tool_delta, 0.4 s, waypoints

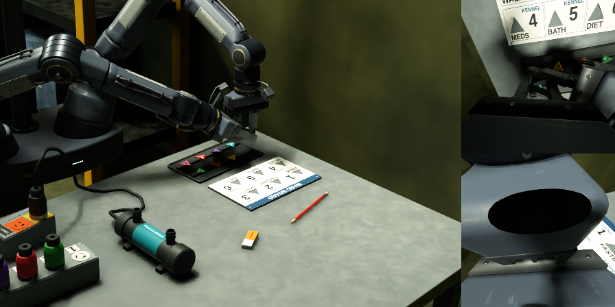R 75 848 1840, 75 49 44, 50 0 -87, 29. L 66 846 1835, 0 100 1, -86 1 -52, 33. Camera 908, 1 44 90, 100 -3 0

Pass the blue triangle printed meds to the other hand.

R500500500500500500497 L501500500500500500497
